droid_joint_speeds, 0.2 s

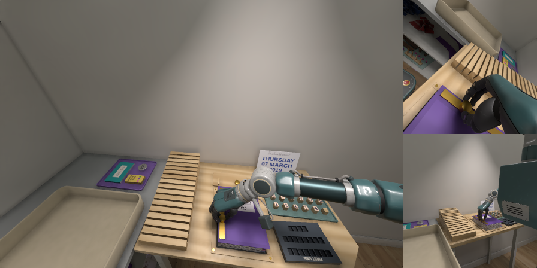R joints 93 60 -112 123 100 -40 -34, 391 -82 75, 1 -1 -100, 5 100 -1, 16, tips 14 31 124, 24 63 125, 6 62 124, -10 42 56, -22 42 51. Torso joints 646. Base. Camera 142 -4 608, 84 0 -55, 0 -100 0

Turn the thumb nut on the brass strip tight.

[0.01, 0.17, -0.12, 0.42, -1.64, 0.25, 2.43, 0.99, 0.000, 0.000, 0.000, 0.000, 0.000, 0.000, 0.000, 0.000, 0.000, -0.001, 0.006, -0.004, 0.000, 0.000, 0.000, 0.000, 0.000, 0.000, 0.00]
